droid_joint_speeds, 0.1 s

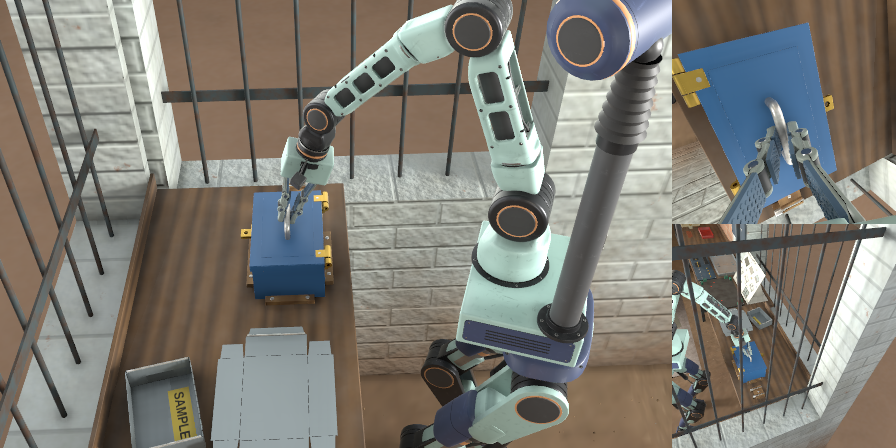R joints 4 14 -1 123 7 25 -119, 500 -22 144, 31 2 -95, 90 32 30, 11. Torso joints 349. Base. Camera 44 1088 1186, 22 -71 -67, -96 -30 -1

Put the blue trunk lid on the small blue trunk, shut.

[0.01, 0.03, 0.01, -0.01, 0.01, -0.02, -0.02, 1.00, 0.000, 0.000, 0.000, 0.00]
